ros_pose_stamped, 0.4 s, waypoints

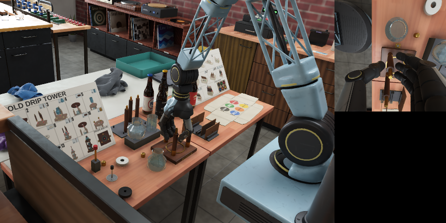R 548 -30 124, 1 -1 -100, 99 11 0, 27, tips 0 -26 176, 30 23 178, 0 24 178, -30 23 178. Base. Camera -95 791 772, 58 -67 -46, -72 -69 10
pose: {position: {x: 0.5477, y: -0.0304, z: 0.1235}, orientation: {x: 0.666, y: 0.746, z: 0.000, w: 0.004}}
gripper: {position: 0.0265}
thumb: {thumb_x: 0.0000, thumb_y: -0.0260, thumb_z: 0.1756}
index: {index_x: 0.0303, index_y: 0.0233, index_z: 0.1780}
middle: {middle_x: 0.0000, middle_y: 0.0238, middle_z: 0.1777}
ring: {ring_x: -0.0303, ring_y: 0.0232, ring_z: 0.1779}
base: {forward: 0.0000, left: 0.0000, turn_left: 0.000}

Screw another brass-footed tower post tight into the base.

pose: {position: {x: 0.5476, y: -0.0307, z: 0.1230}, orientation: {x: 0.290, y: 0.957, z: 0.001, w: 0.003}}
gripper: {position: 0.0266}
thumb: {thumb_x: 0.0000, thumb_y: -0.0264, thumb_z: 0.1757}
index: {index_x: 0.0303, index_y: 0.0236, index_z: 0.1781}
middle: {middle_x: 0.0000, middle_y: 0.0239, middle_z: 0.1776}
ring: {ring_x: -0.0303, ring_y: 0.0231, ring_z: 0.1776}
base: {forward: -0.0002, left: 0.0000, turn_left: 0.000}
